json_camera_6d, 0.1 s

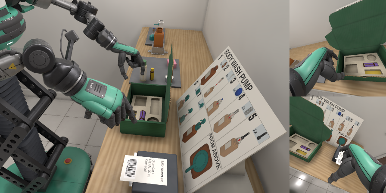R -84 52 513, -2 65 76, 99 9 -5, 72, tips 15 -12 123, 15 105 124, 6 44 75, -10 40 66, -21 39 60. L -43 -89 816, 19 92 35, -95 27 -18, 34, tips 15 -13 124, 15 -80 126, 7 -44 74, -10 -40 66, -22 -39 60. Base. Camera 535, 4 -81 -59
{"right": {"position": [-0.084, 0.052, 0.513], "rotation": [0.107, -0.756, 0.646, 0.994, 0.094, -0.054], "gripper": 0.072, "thumb": [0.015, -0.012, 0.123], "index": [0.015, 0.105, 0.124], "middle": [0.006, 0.044, 0.075], "ring": [-0.010, 0.040, 0.066], "little": [-0.021, 0.039, 0.060]}, "left": {"position": [-0.043, -0.089, 0.816], "rotation": [0.255, 0.298, -0.920, -0.948, 0.266, -0.176], "gripper": 0.034, "thumb": [0.015, -0.013, 0.124], "index": [0.015, -0.080, 0.126], "middle": [0.007, -0.044, 0.074], "ring": [-0.010, -0.040, 0.066], "little": [-0.022, -0.039, 0.060]}, "base": [0.000, 0.000, 0.000]}

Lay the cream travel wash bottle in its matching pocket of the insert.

{"right": {"position": [-0.084, 0.052, 0.513], "rotation": [0.107, -0.755, 0.647, 0.994, 0.094, -0.054], "gripper": 0.072, "thumb": [0.015, -0.012, 0.123], "index": [0.015, 0.106, 0.124], "middle": [0.006, 0.044, 0.075], "ring": [-0.010, 0.040, 0.066], "little": [-0.021, 0.038, 0.060]}, "left": {"position": [-0.048, -0.121, 0.848], "rotation": [0.305, 0.140, -0.942, -0.917, 0.311, -0.250], "gripper": 0.034, "thumb": [0.015, -0.013, 0.124], "index": [0.015, -0.079, 0.126], "middle": [0.007, -0.044, 0.074], "ring": [-0.010, -0.040, 0.066], "little": [-0.021, -0.039, 0.059]}, "base": [0.000, 0.000, 0.000]}
